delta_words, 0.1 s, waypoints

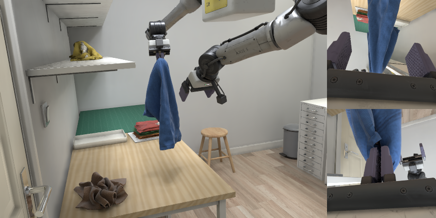R -16 59 1212, 4 87 -50, 100 0 8, 4. L 106 164 961, -28 70 65, -92 0 -39, 94. Base. Camera 576, -1 22 98, 100 6 0

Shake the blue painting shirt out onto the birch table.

R left 6 up 1 near 1 cw 12 open 2 L right 16 down 4 away 22 ccw 11 B500500500
